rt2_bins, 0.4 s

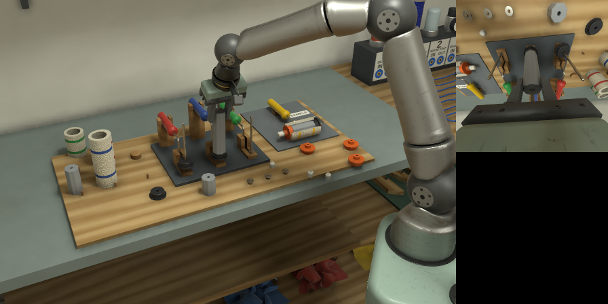R 593 -109 182, 25 -24 -94, 71 71 1, 35. Base. Camera 144 995 825, 30 -79 -54, -94 -35 -1

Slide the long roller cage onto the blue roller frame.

0 128 128 127 128 128 128 127 128 128 128
